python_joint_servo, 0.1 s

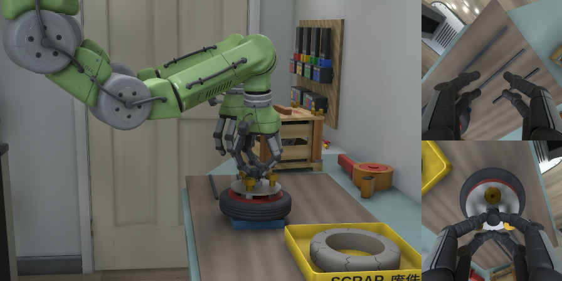R joints -23 4 36 71 138 130 10, 506 8 126, 8 12 -99, -85 53 0, 14, tips 19 -12 143, 18 17 143, -18 4 144, -18 -4 144. L joints 4 -6 42 74 56 -143 -84, 485 227 118, 0 0 -100, 72 69 0, 40, tips 18 28 147, 18 -28 146, -18 -28 146, -18 28 146. Torso joints 832. Base. Camera 276 -1089 442, 11 97 -22, 99 -11 1
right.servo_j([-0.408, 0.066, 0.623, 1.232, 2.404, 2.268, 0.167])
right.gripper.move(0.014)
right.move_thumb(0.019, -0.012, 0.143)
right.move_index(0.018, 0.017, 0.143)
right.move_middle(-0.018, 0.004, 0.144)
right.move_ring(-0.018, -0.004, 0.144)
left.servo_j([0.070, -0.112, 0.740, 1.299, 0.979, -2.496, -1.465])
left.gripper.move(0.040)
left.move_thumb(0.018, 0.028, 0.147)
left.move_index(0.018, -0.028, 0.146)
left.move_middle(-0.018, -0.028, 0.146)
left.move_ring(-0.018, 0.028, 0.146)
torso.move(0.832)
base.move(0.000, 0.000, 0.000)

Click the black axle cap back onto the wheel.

right.servo_j([-0.408, 0.062, 0.593, 1.235, 2.433, 2.223, 0.196])
right.gripper.move(0.000)
right.move_thumb(0.019, 0.027, 0.112)
right.move_index(0.018, -0.039, 0.094)
right.move_middle(-0.018, -0.046, 0.088)
right.move_ring(-0.018, 0.046, 0.088)
left.servo_j([0.071, -0.108, 0.743, 1.294, 0.983, -2.501, -1.462])
left.gripper.move(0.039)
torso.move(0.831)
